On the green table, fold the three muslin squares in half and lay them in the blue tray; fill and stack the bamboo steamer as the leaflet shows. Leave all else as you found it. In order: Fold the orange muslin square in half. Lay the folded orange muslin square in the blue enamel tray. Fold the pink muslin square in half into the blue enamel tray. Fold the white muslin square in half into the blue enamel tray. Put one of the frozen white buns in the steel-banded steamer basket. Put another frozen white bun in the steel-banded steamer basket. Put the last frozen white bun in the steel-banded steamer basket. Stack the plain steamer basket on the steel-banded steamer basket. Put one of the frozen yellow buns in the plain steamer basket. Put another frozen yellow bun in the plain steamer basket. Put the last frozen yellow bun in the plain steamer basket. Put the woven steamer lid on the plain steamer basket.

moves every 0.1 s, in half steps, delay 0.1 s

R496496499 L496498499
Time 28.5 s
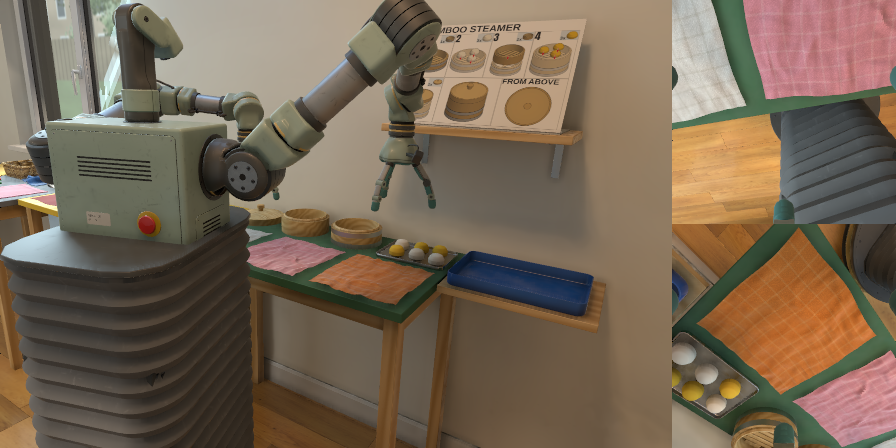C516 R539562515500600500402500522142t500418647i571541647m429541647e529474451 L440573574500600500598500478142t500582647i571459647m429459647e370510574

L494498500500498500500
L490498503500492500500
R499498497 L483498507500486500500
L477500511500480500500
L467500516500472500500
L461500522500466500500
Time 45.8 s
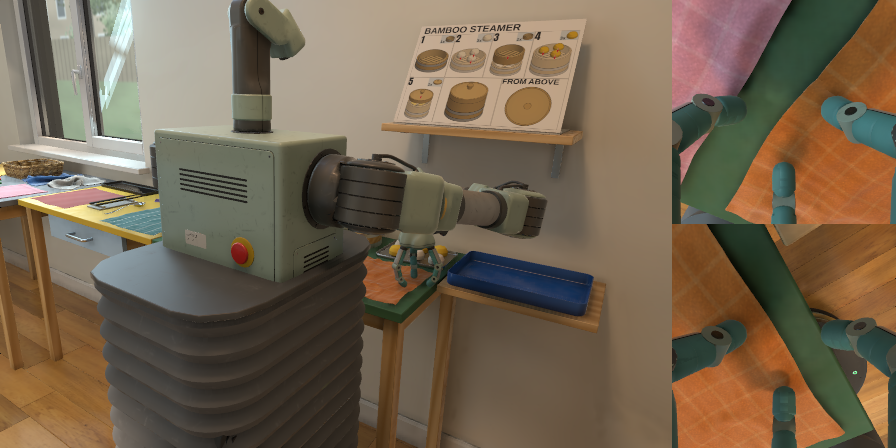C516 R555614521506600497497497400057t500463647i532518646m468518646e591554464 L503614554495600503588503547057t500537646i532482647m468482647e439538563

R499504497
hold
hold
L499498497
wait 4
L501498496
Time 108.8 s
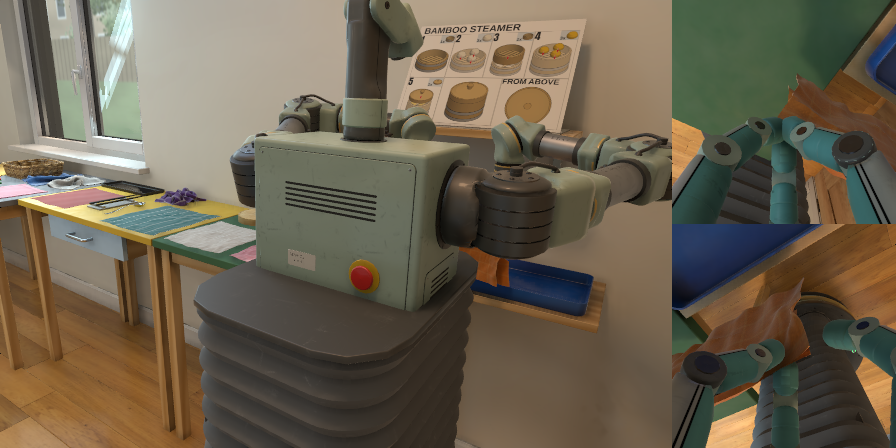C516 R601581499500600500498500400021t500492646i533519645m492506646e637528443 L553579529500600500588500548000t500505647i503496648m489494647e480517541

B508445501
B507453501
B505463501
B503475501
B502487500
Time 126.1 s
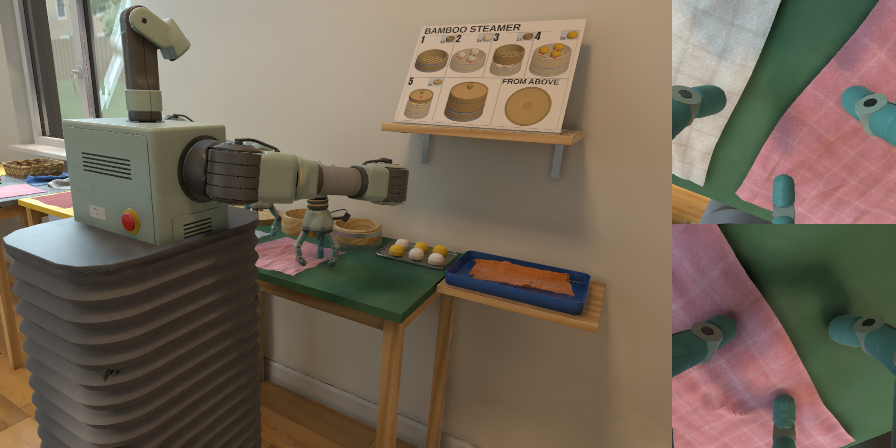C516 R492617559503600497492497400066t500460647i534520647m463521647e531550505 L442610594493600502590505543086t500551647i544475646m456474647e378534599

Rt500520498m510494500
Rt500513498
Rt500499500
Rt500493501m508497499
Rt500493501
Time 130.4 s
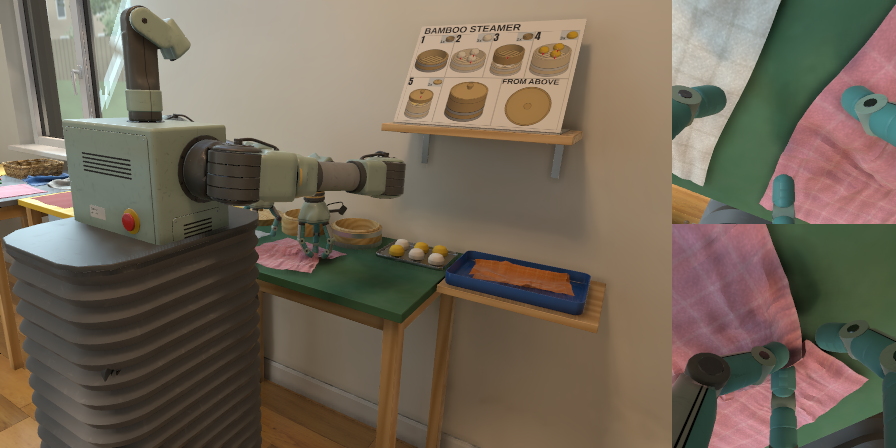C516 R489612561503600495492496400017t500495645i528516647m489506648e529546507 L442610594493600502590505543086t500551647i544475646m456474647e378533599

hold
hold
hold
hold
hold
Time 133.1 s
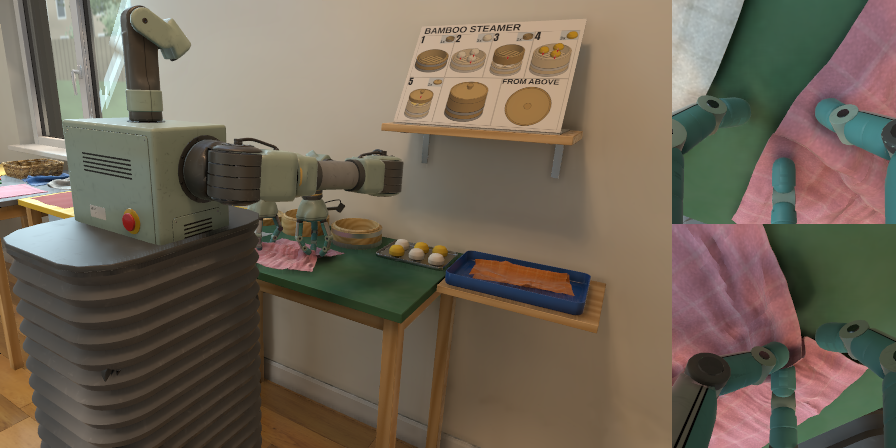C516 R487611562503600495492496400017t500495645i528516647m489506648e528546509 L445617592495600501588503547048t500532647i529483647m474485646e380539598

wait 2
L495504496502500501500
L493504496504500499500
L493504496505500498500
L493504496505500498500
hold
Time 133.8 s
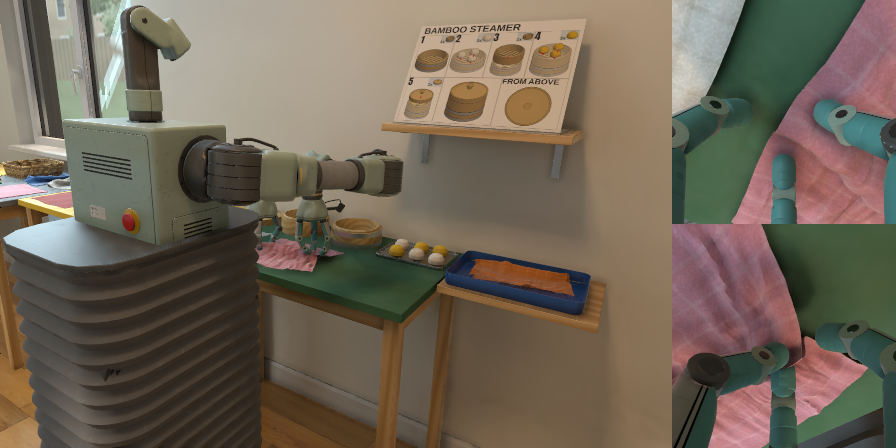C516 R487611562503600495492496400017t500495645i528516647m489506648e528545509 L445617592496600503588502547045t500531647i528484647m475486647e380539598

hold
L496502499502500501500
hold
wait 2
Lt500489500m509504501
hold
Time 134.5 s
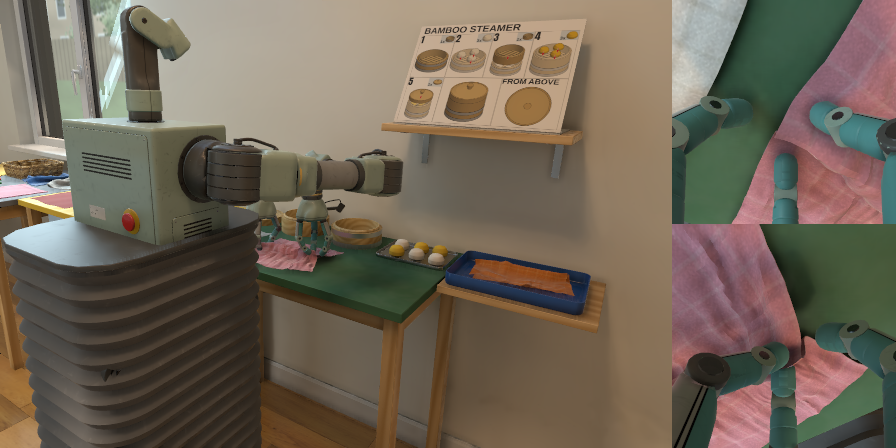C516 R487611562503600495492496400017t500495645i528516647m489506648e528546509 L445617591497600504588500548042t500528647i528484647m476488646e379539598

hold
hold
Lm508502498
Lm513504496
L497506503m515505495
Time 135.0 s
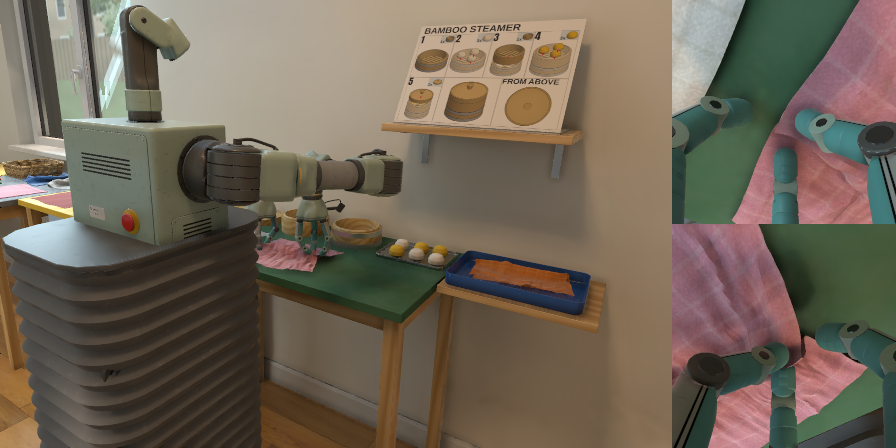C516 R487611562503600495492496400017t500495645i528516647m489506648e528546509 L445617591497600504588501547032t500518647i528484647m481490648e379539598

Lm506502499
Lm498500501
Lm495498502
Lm496499501
Lm497499501
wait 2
Lt500486497i497502500m510506497
hold
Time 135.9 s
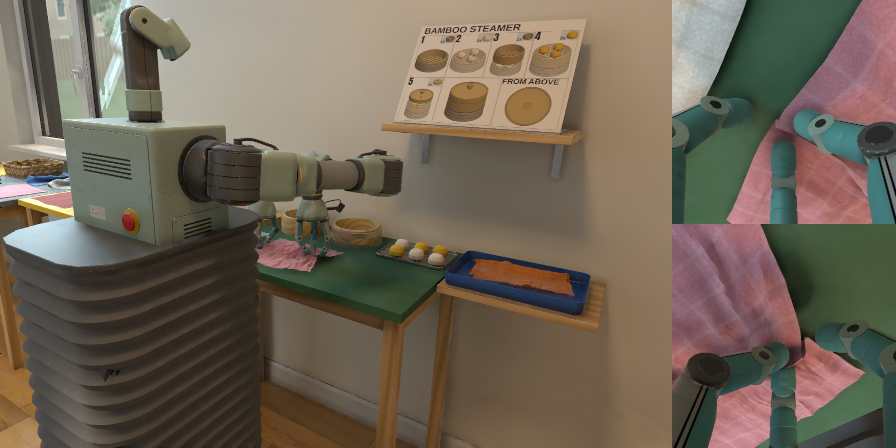C516 R487611562503600495492496400017t500495645i528516647m489506648e528546509 L445617591497600505588500547026t500517646i528484647m487492646e379539598

hold
hold
Li499500500
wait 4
R501494498 L497496497
R501490498502498501500 L496490499498500499500
R503486497503496503500 L494480498
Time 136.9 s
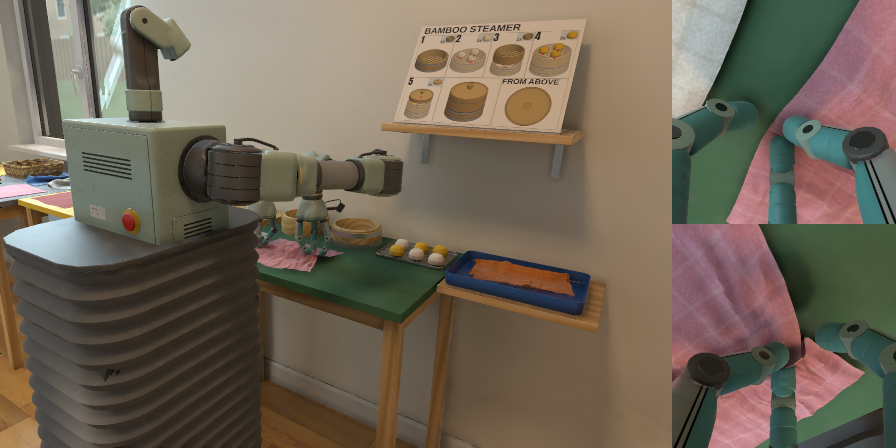C516 R487611562503600495492496400017t500495645i528516647m489506648e528545509 L445617591497600505588500547015t500508646i525486647m493494646e379539598

R505480498505496504500 L496470499497500497500
R508474496505494504500 L496462499495500496500
R508468496505494504500 L496456499493500496500
R508464496505494504500 L496452499
R507462498 L496448499494500498500
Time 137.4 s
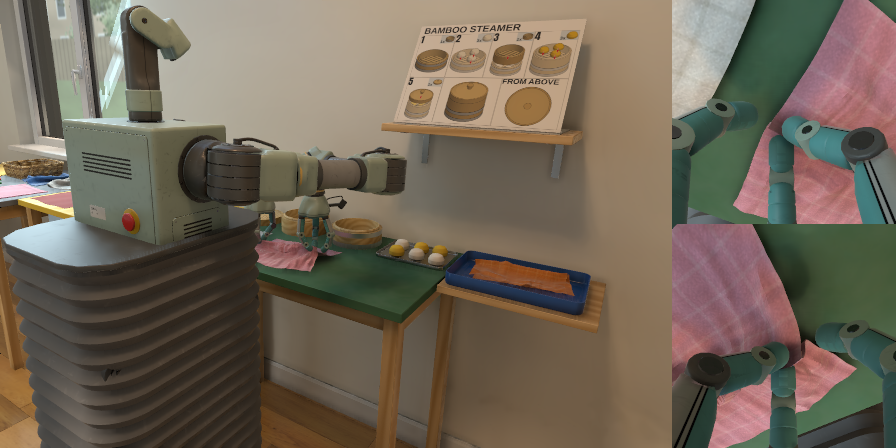C516 R488607562501600498495498400017t500495645i528516647m489506648e530544507 L444613591499600503588500547014t500507646i525486647m493494645e377537599

R507462498 L495448496
R505462498 L495448496
R505462498 L495448496
R505462498 L495448496
R505464498 L497452497
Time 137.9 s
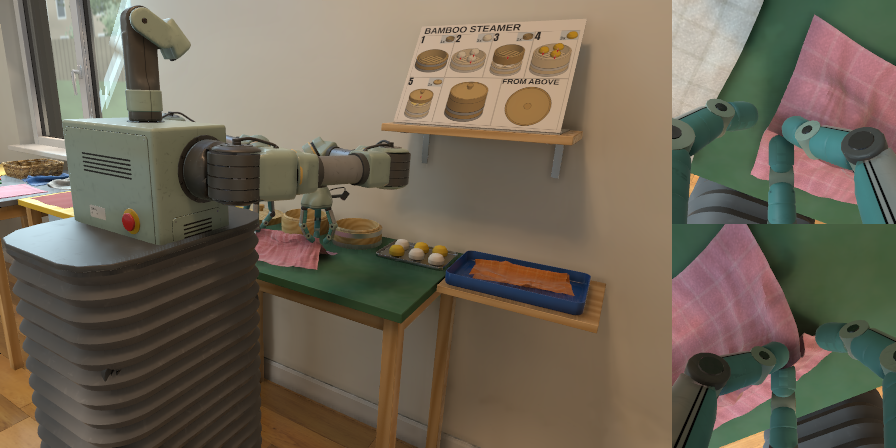C516 R490601562500600500496500400017t500495645i528516647m489506648e531540505 L444603591500600500588500547014t500507646i525486647m493494645e375531599

R503468497 L498458495
R503474499 L497466497
R503480499 L497474497
L499484497
L499490497
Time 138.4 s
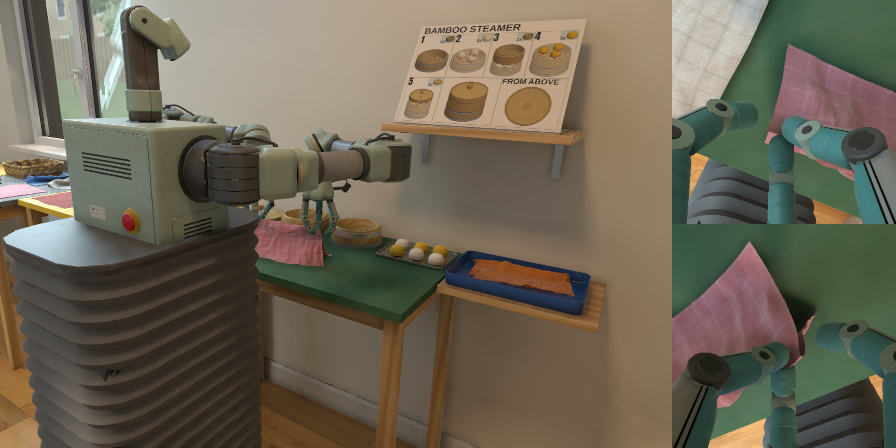C516 R491595562500600499496499400017t500495645i528516647m489506648e532536505 L443596591500600500588500547014t500507646i525486647m493494645e374527598

hold
hold
hold
R499490497503498499500 L499490497501500498500
R499480497 L499480497503500497500
R499466497505500498500 L499466497506500496500
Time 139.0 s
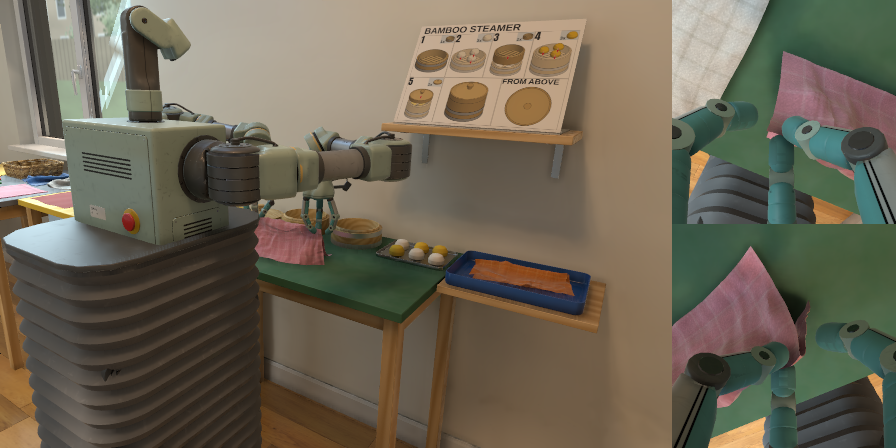C516 R491594562500600500497500400017t500495645i528516647m489506648e532535505 L443595591500600500588500547014t500507646i525486647m493494645e374526598

R499456496508500496500 L497456497508500496500
R498450495508500494500 L497450497508500496500
R500446494508500494500 L497446497508500494500
R499444496508500494500e502476494 L499444497508500494500
R499446496508500494500e499474497 L499446497508500494500
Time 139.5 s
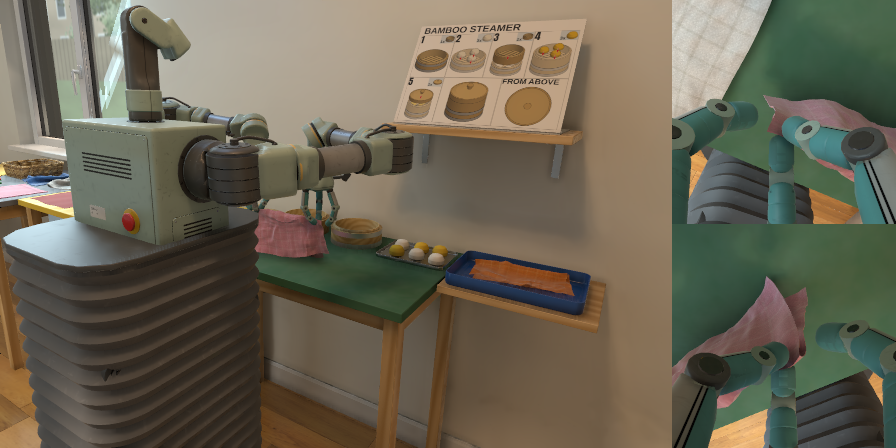C516 R491587562503600504497504400017t500495645i528516647m489506648e532531504 L443587591502600504588496547014t500507646i525486647m493494645e372521598

R499452497 L499452497508500496500
R499462497506500496500 L497462497
R499474497
L499486497
L498492499501500498500
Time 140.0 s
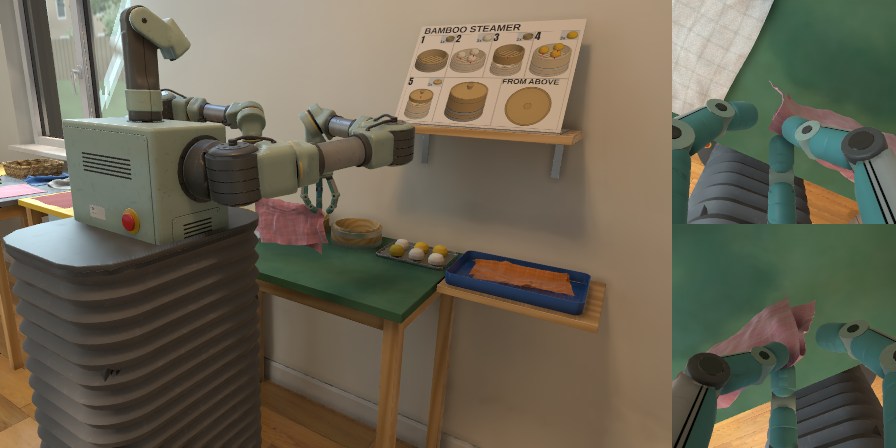C516 R491579562506599509497509400017t500495645i528516647m489506648e533526503 L443579591505600509588492547014t500507646i525486647m493494645e371516597

hold
hold
L499498497
hold
hold
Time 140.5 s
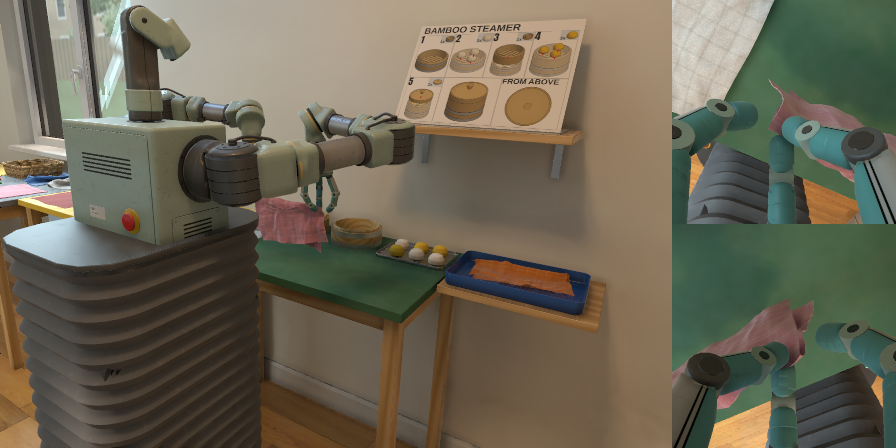C516 R491578562506599509497509400017t500495645i528516647m489506648e533525503 L443578591506599509588491547014t500507646i525486647m493494645e370516597

hold
R499498497
hold
hold
hold
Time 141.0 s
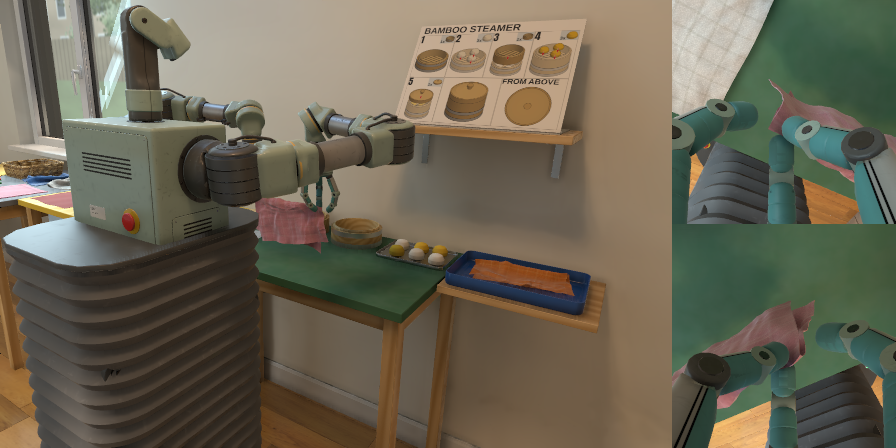C516 R491578562506599509497509400017t500495645i528516647m489506648e533525503 L443579591506599509588491547014t500507646i525486647m493494645e370516597

hold
hold
hold
hold
B500499500
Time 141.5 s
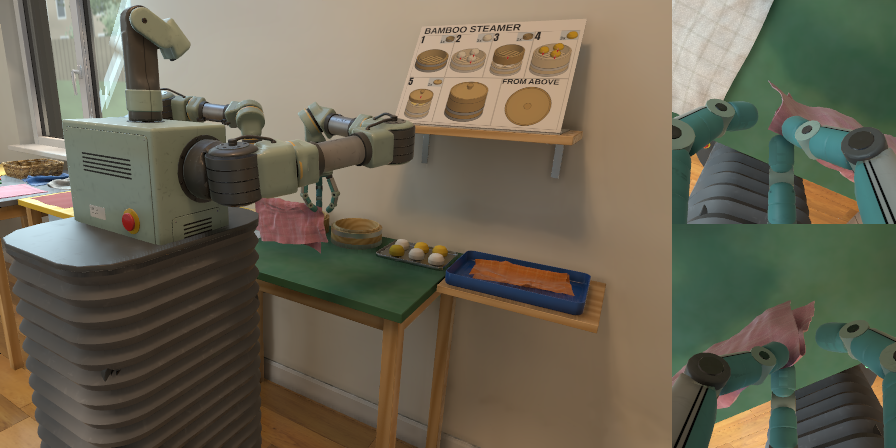C516 R491578561506599509497509400017t500495645i528516647m489506648e533525503 L443579591506599509588491547014t500507646i525486647m493494645e370516597

B500492500
B501482500
B502470500
B502459499
B502449499
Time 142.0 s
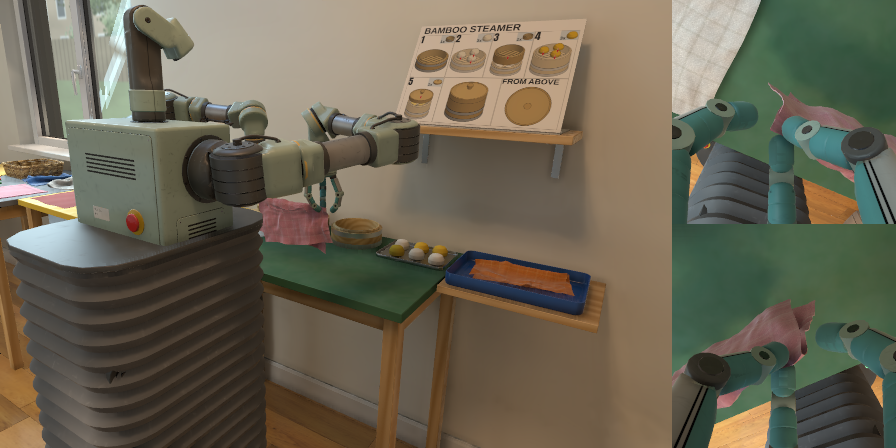C516 R496578559507599509497509400017t500495645i528516647m489506648e538525499 L447579588506599509588490547014t500507646i525486647m493494645e376516594

B503441499
B503435499
B503432498
B503430498
B504431499
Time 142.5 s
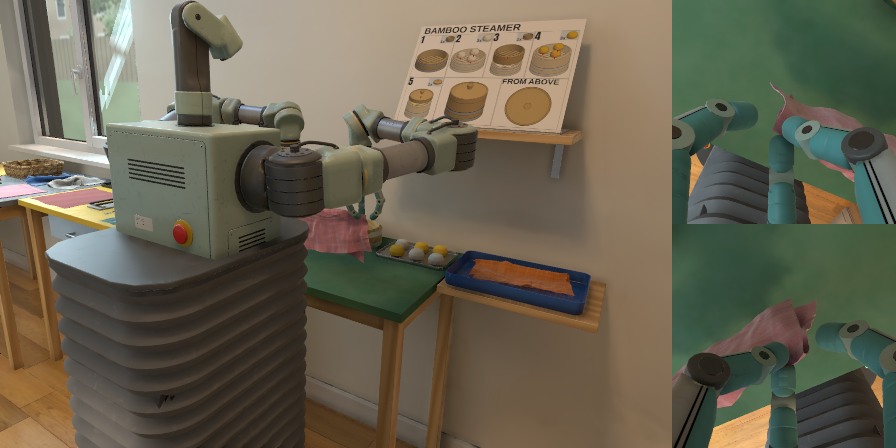C516 R524578544506599509497509400017t500495645i528516647m489506648e565525484 L475579573506599509588491547014t500507646i525486647m493494645e403516579

B503433499
B503439499
B503445499
B503454499
B502464499
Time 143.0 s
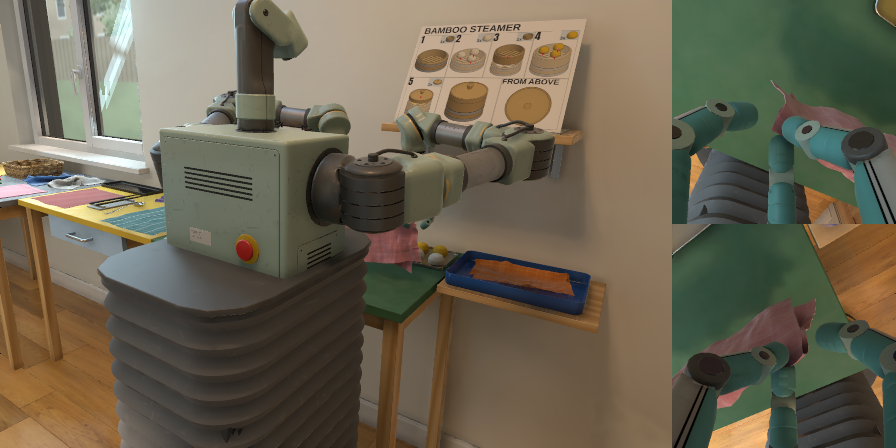C516 R553578527506599509496509400017t500495645i528516647m489506648e594525468 L505578556505599509588491546014t500507646i525486647m493494645e432516564

B501475500
B500487500
B500493500
B501489500
B503476501
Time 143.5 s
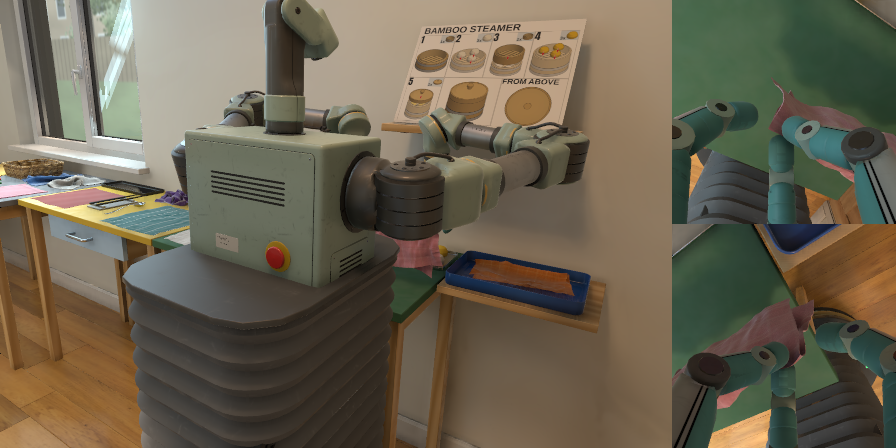C516 R563578521506599509496509400017t500495645i528516647m489506648e604525462 L515579551506599509588491546014t500507646i525486647m493494645e442516558

B504463501
B505452500
B505444500
B506437501
B506434501
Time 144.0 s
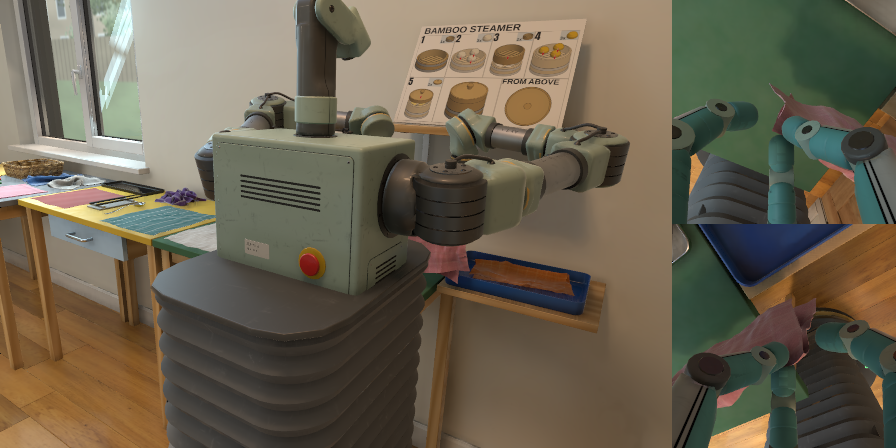C516 R581578513506599509496509400017t500495645i528516647m489506648e622526453 L533579542506599509588491546014t500507646i525486647m493494645e461516549

B506433501
B506434501
B506436501
B506442500
B505450500
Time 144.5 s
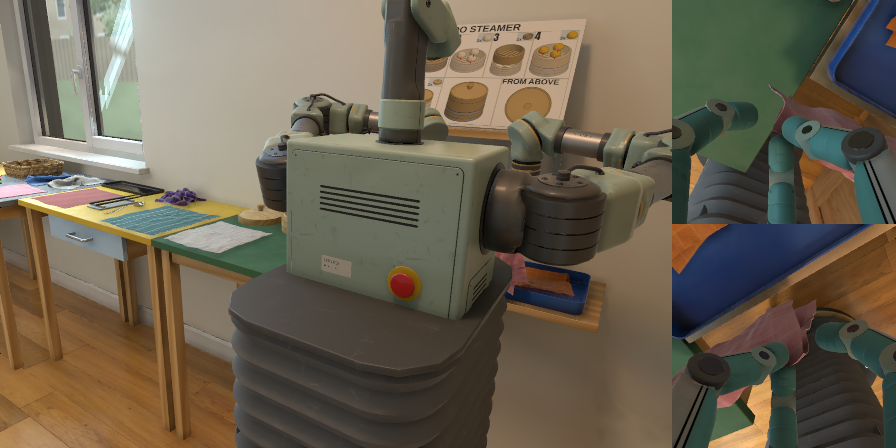C516 R610578498506599509497509400017t500495645i528516647m489506648e651525439 L562579528506599509588491547014t500507646i525486647m493494645e489516534

B504460500
B503471501
B502483500
hold
hold
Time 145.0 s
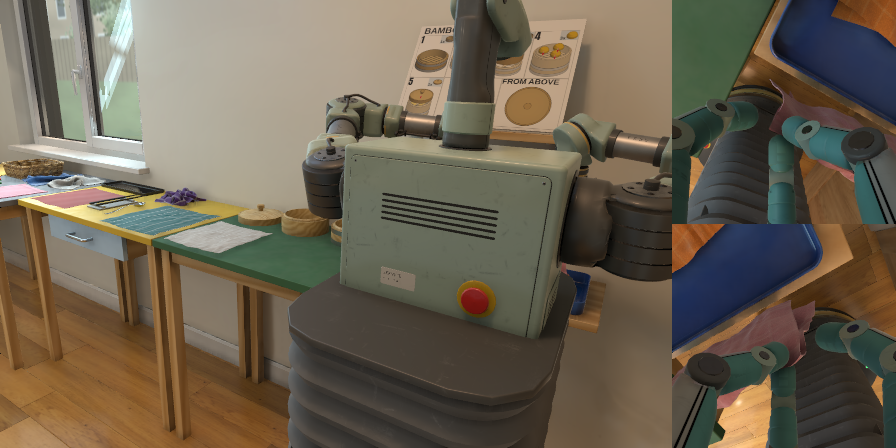C516 R628578490506599509497509400017t500495645i528516647m489506648e668525431 L580578519505599509588491547014t500507646i525486647m493494645e506516526

hold
hold
hold
hold
hold
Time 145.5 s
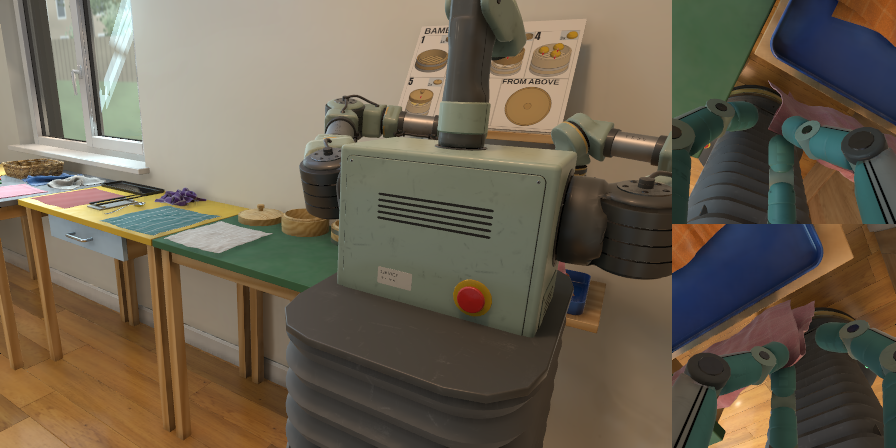C516 R627578490506599509497509400017t500495645i528516647m489506648e669525431 L579579519506599509588491547014t500507646i525486647m493494645e507516526

hold
hold
hold
hold
R503498499503500499500 L503496499503500499500
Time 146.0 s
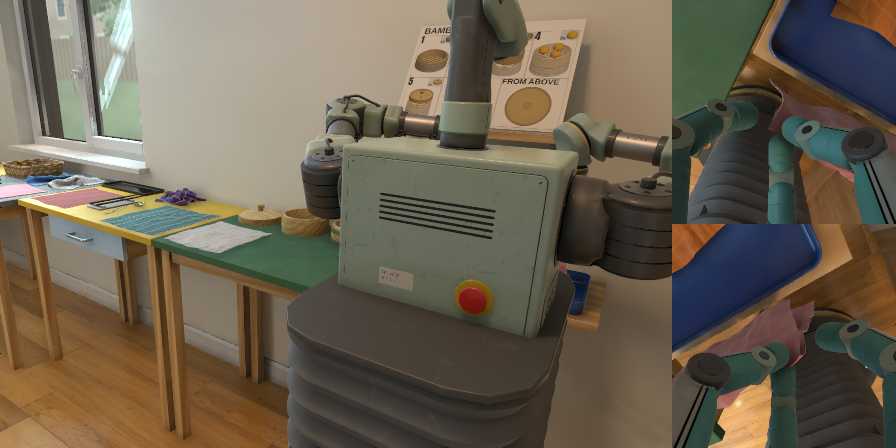C516 R627578490506599509497509400017t500495645i528516647m489506648e669525431 L579579519506599509588491547014t500507646i525486647m493494645e507516526

R506496502503500497500 L506496502504500499500
R509496505506500496500 L511496506507500498500
R514496509506500494500 L514496507510500497500
R519494513510500491500 L520496511513498494500
R522494516512500489500 L523496514515498493500
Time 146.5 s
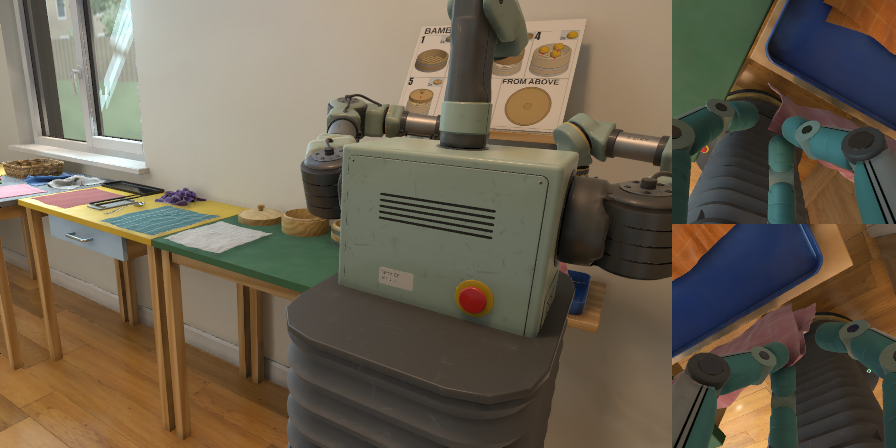C516 R629578491508599511497511401017t500495645i528516647m489506648e669525431 L581578520506599511588489546014t500507646i525486647m493494645e508516526

R525498519515500486500 L526500517519498494500
R528502522516500484500 L529504520521498494500
R528510524513500486500 L528512522521500494500
R527518526513502486500 L526520524519498494500
R521526524510502489500 L521528524515500494500
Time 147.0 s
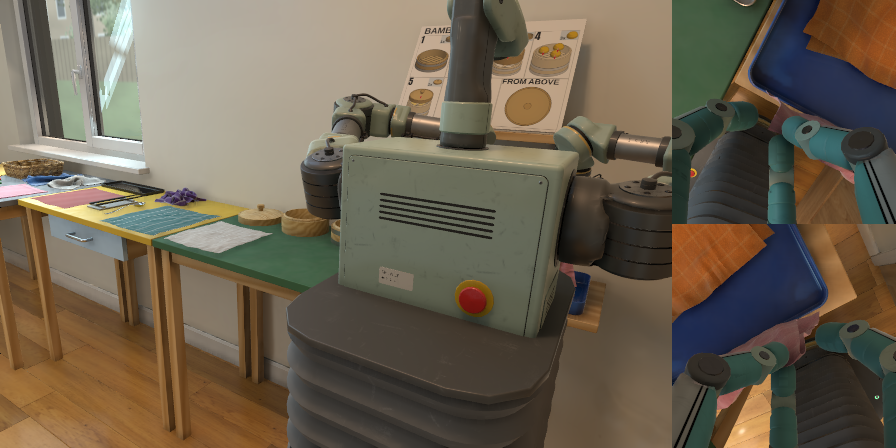C516 R634578495516597519498520402017t500495645i528516647m489506648e669525430 L586579524510597523587480546014t500507646i525486647m493494645e511515525

R518532523508502490500 L518532523511498498500
R514534522505500491500 L516534522509498499500
R513534524504502493500 L516534522509498499500
R515532524504502493500 L515532524
R514532526 L515530524506500500500
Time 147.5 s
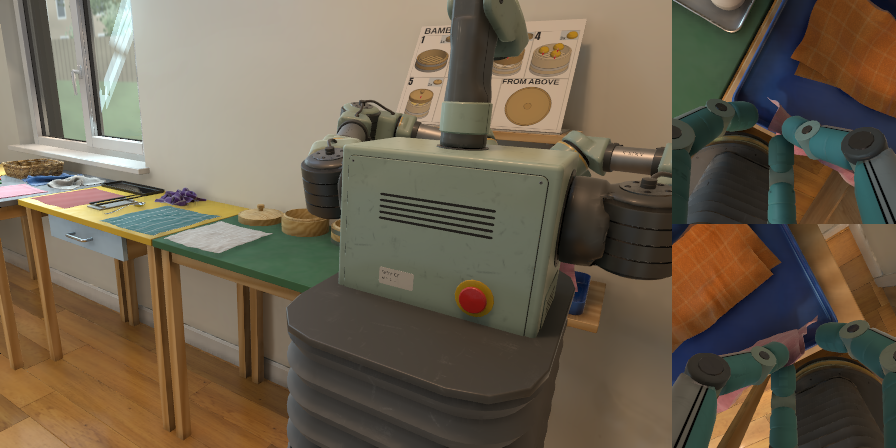C516 R638584500523594524499525403017t500495645i528516647m489506648e669528431 L590585529512594531586475545014t500507646i525486647m493494645e515519526

R516530527 L516530527
R516530527501500496500 L516530527504500499500
R518528527 L518528527
R518528527501500496500 L518528527504500501500
R517528529 L518528527
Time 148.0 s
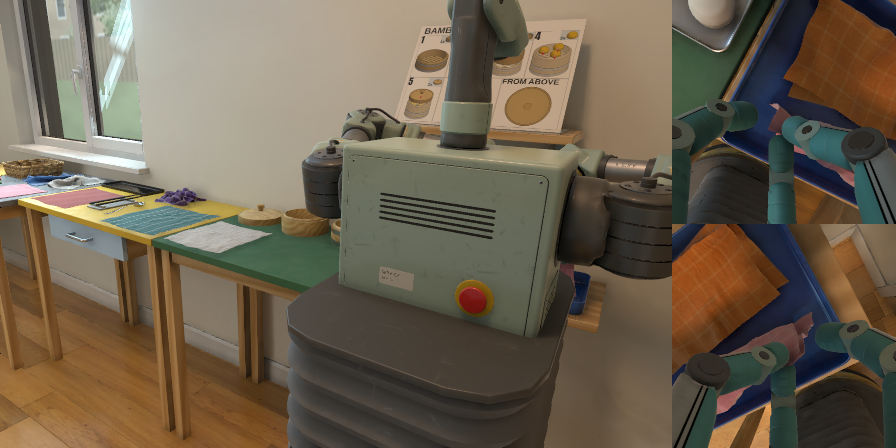C516 R641591506525593525499526403017t500495645i528516647m489506648e667532434 L593591535512593534586473544014t500507646i525486647m493494645e518523526

R517528529501500496500 L517528529504498501500
R518528527 L517528529
R518528527501502496500 L518528527
R516528527 L518528527502500501500
R516528529 L518528527504500501500
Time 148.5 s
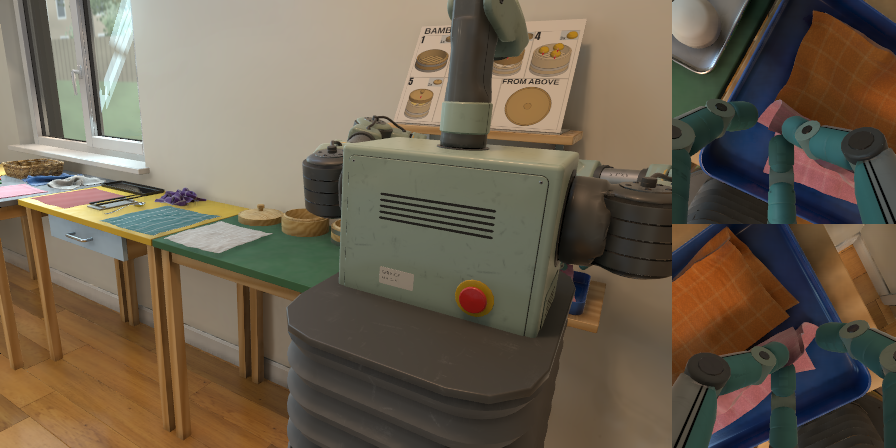C516 R645597512527593525499527404017t500495645i528516647m489506648e665536437 L597597541511593535586474544014t500507646i525486647m493494645e522527526

R517528529501500498500 L518528527
R517528529501500496500 L518526527
R517526529 L518526527
R518526527 L517528529502498501500
R518526527498502499500 L517526529
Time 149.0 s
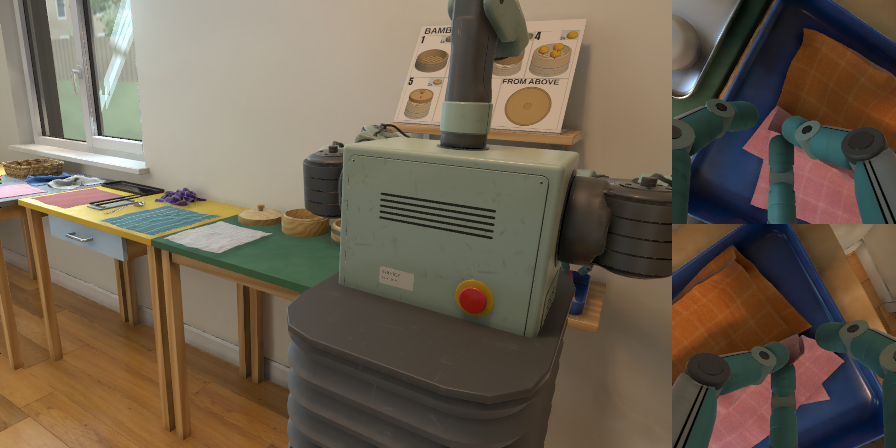C516 R648603518529592526499527404017t500495645i528516647m489506648e663540440 L601603546510593537586474544014t500507646i525486647m493494645e526532525

R517526529 L517526529
R519524532496500501500 L519524530499500502500
R519522532496500501500 L519522532497500503500
R517520529495500502500 L517520529494500504500
R517518525495500502500 L516518527
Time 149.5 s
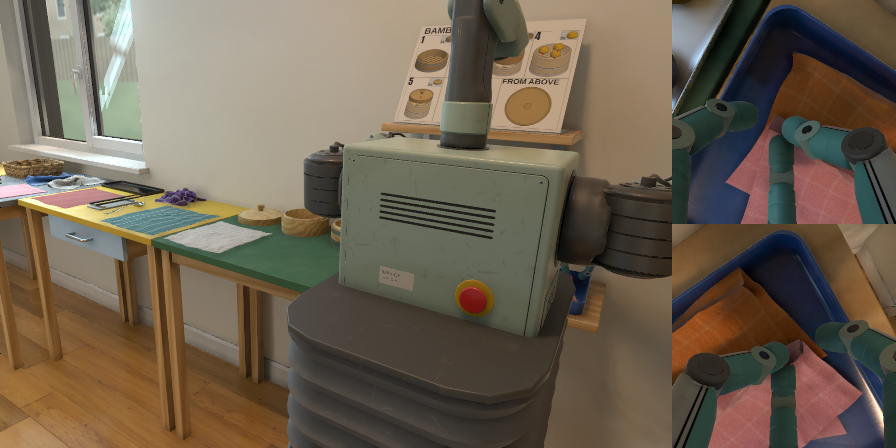C516 R652608524529593523499525403017t500495645i528516647m489506648e659543444 L604609553508593536586475545014t500507646i525486647m493494645e531536523

R514514522495500502500 L514514522495500502500
R513512517497500503500 L511512518
R508508513 L508508513497500501500
R507506511499500502500 L505506510497500501500
L504502506
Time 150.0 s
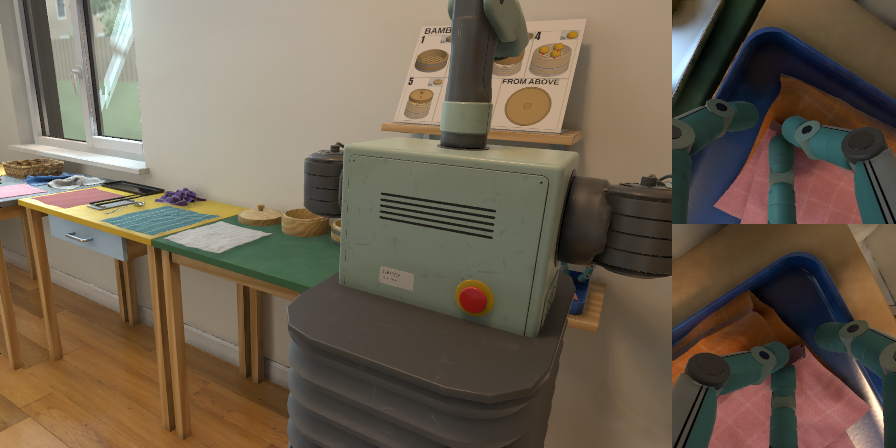C516 R655612528527594521498522402017t500495645i528516647m489506648e655546448 L607612557506594533586478545014t500507646i525486647m493494645e536539521

hold
hold
L499496497
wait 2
R499496497498500499500
Rt500487501i488493500m494504499 Lt500510501i492505500m490497501
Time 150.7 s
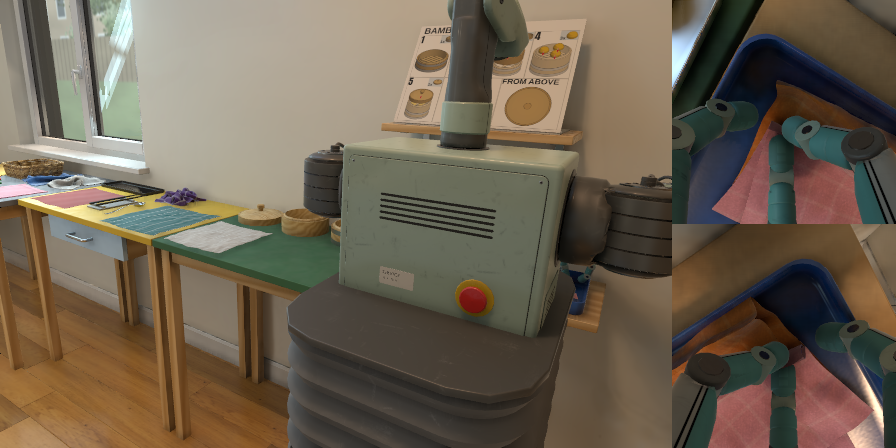C516 R656612529527594520498522402017t500495645i528516647m489506648e654546448 L608613558506594532586479546014t500507646i525486647m493494645e538540521

Rt500481501i489494500m492505498 Lt500516501i493504500m487495501
Rt500483501m491506499 Lt500515501m487495501
Rt500495500m496503500 Lt500506500m495497501
Rt500501500m499501501 Lt500499500m500500501
Rt500503500m501499501
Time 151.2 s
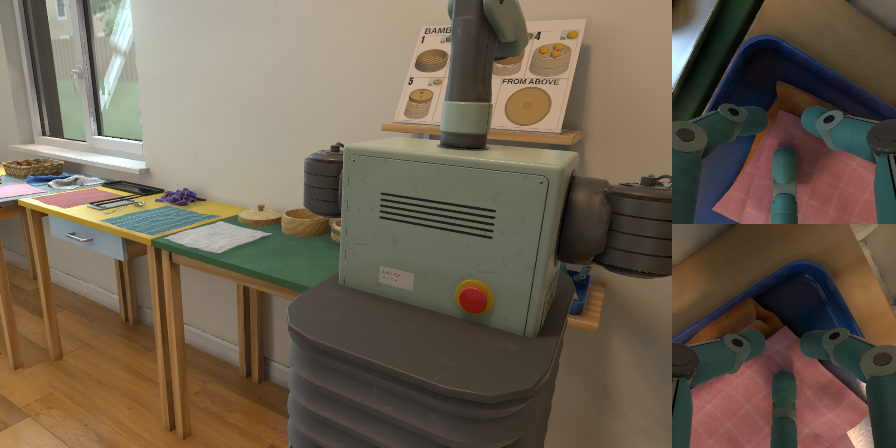C516 R656612529527594519498521402027t500477646i518511647m482511646e653546449 L608613558506594533586479546027t500523647i518490647m481489646e538540521

R499496497 L499496497
hold
hold
R495486496 L498486495
R494476494 L497476490
R489460490 L494460485
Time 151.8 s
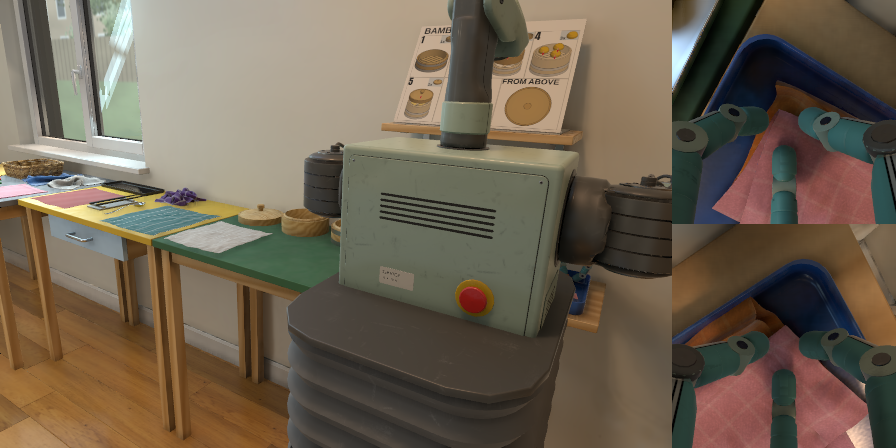C516 R656611529527594519498521402024t500480646i517510647m483510647e653546449 L608612558506594533586479546025t500520647i518490646m482490647e538540521

R486450487 L494450481
R485450488 L494450481
R487458489 L494456485
R492470493 L497472490
L498484495
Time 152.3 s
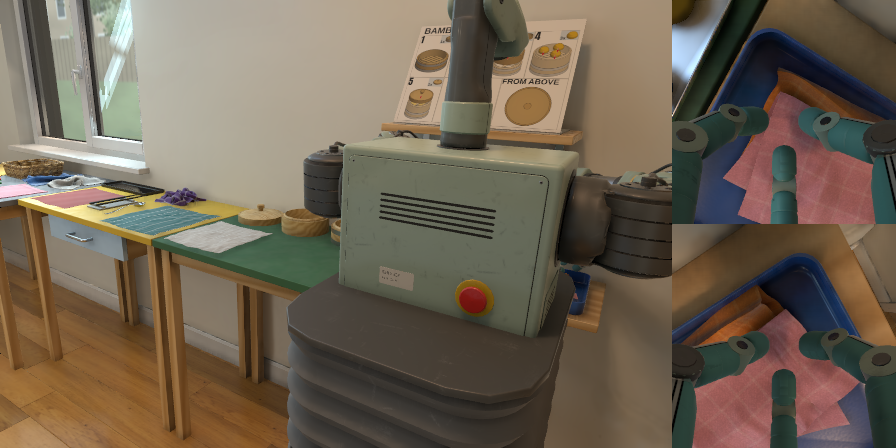C516 R653604528527594520498521402024t500480646i517510647m483510647e655541448 L607604555506594533586479546025t500520647i518490646m482490647e536534522

hold
hold
hold
R499496496t500492500i507504500m492504500 L497496497t500508500i507496500m493496499
R499494496503500499500t500483500i515508500m485509500 L497494497502500501500t500517500i514492500m486491499
R502494494t500477500i521512500m479512500 L494492498t500523500i520488500m480488500
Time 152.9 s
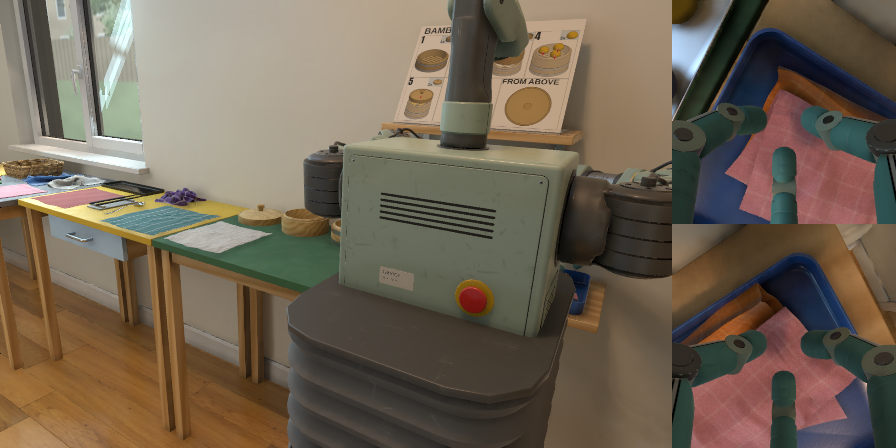C516 R653602527527594519498521402032t500475647i521512647m479512647e655539448 L607603555506594533586479546032t500525647i521488647m479488647e535533522

R502492494t500474500i523513500m477514500 L492492497504500501500t500525500i523487500m477486500
R504490493503500497500t500478500i520512500m480512500 L491490497506498500500t500522500i521488500m479488500
R503488491505500498500 L488488498506498500500
R506488489506500496500 L488488498506498500500
R506488489506500496500 L488486498506498500500
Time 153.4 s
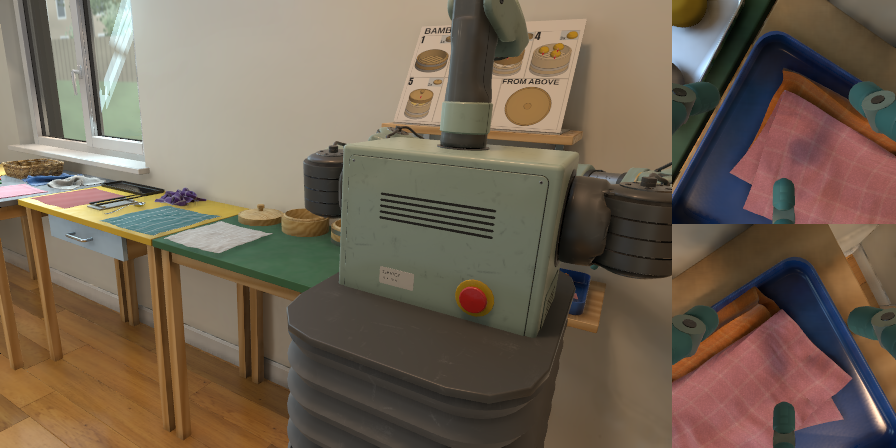C516 R654601526528594522498523403097t500443647i549528647m451528647e657539446 L606602555506593535586478545097t500557647i549472647m451472647e534532522

R506488489506500496500 L488486498506498500500
R506488489 L488486498508498501500
R506488489504500495500 L486488497508498501500
R506488489504500495500 L486488497
R506490487506500496500 L486488497506498500500
